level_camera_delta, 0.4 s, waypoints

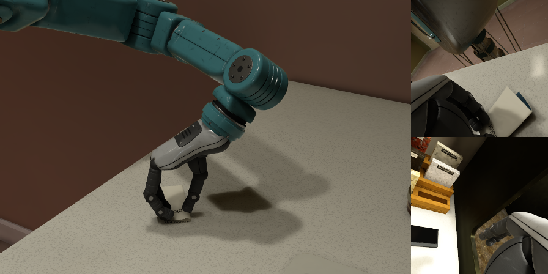R -301 256 276, 0 100 0, 39 0 -92, 96, tips 15 -12 123, 21 106 124, 4 106 125. L -30 447 719, 0 100 0, 97 0 26, 15, tips 15 -32 124, 21 -62 125, 4 -62 125. Camera 470, 1 42 91, 100 -3 0

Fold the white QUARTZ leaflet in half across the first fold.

R500500500 L499514500500500502499t501500500i500500500m500500500
